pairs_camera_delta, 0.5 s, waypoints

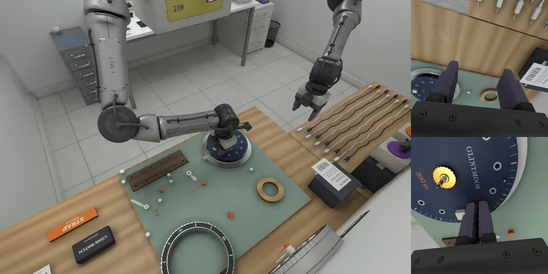R 63 50 852, -2 64 77, 56 64 -52, 5. L 374 -97 826, -1 64 77, 63 60 -49, 60. Base. Camera 756, 2 -64 -77

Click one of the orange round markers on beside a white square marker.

R: position x=+0 y=+5 z=+6 rotation rx=+0.1 ry=-0.2 rz=+0.6 grip=+2 | L: position x=+0 y=+0 z=+0
